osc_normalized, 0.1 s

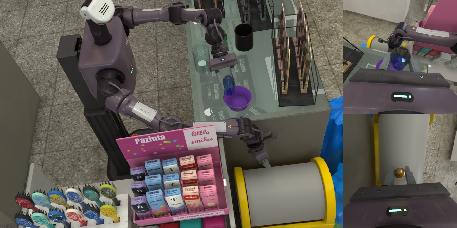R 696 -407 849, 32 -21 -92, 17 -95 27, 28. L 566 -218 1189, 18 -75 -64, -97 -24 1, 44. Camera 547 -1291 2503, -13 58 -80, 99 -1 -17

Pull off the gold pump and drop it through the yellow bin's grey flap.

[-0.009, -0.001, -0.025, 0.014, -0.003, -0.014, 1.00, 0.000, 0.000, 0.000, 0.000, 0.000, 0.000, 0.37]
